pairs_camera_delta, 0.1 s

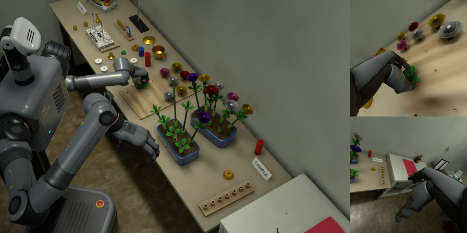R -119 103 1328, -1 65 76, 98 15 -12, 96, tips 17 -13 122, 29 106 123, 6 107 125, -18 107 121. L -178 -166 2186, -2 65 76, -70 53 -48, 15, tips 17 -24 124, 25 -67 125, 6 -44 74, -13 -40 67. Base. Camera 2333, 1 -65 -76

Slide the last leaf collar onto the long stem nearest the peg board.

R: position x=+0 y=+0 z=+0 | L: grip=-6 thumb thumb_x=+0 thumb_y=-4 thumb_z=+0 index index_x=+0 index_y=+4 index_z=+0 middle middle_x=+0 middle_y=+0 middle_z=+0 ring ring_x=+0 ring_y=+0 ring_z=+0 | base forward=+0 left=+0 turn_left=+0.0
